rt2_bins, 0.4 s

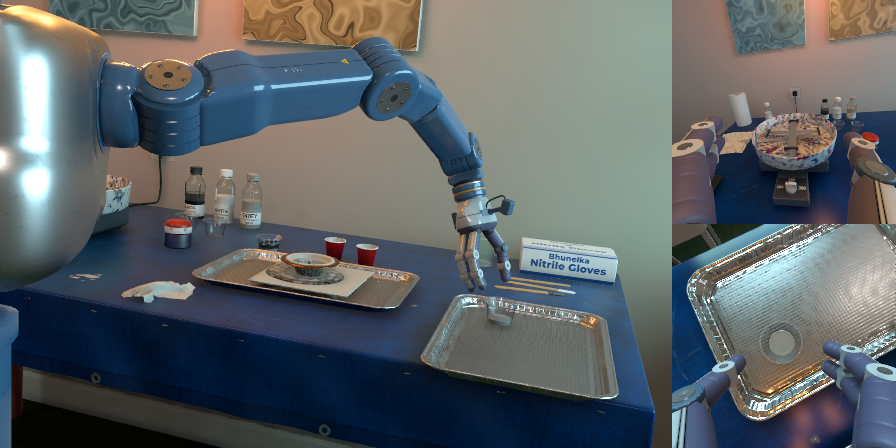R 355 -783 82, -32 -26 -91, -65 76 1, 84, tips 0 -51 145, 12 50 146, -12 49 147. L 625 230 289, 95 -30 -7, -31 -94 -16, 126, tips 0 75 145, 12 -74 147, -12 -74 147. Camera -878 -319 414, 97 -14 -20, -12 -99 8

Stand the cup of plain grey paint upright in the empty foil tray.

0 136 134 151 128 128 128 85 128 128 128 128 128 128 128 128 128 128 128 128 128 128 128 0 128 128 128 128 128 128 128 128 128
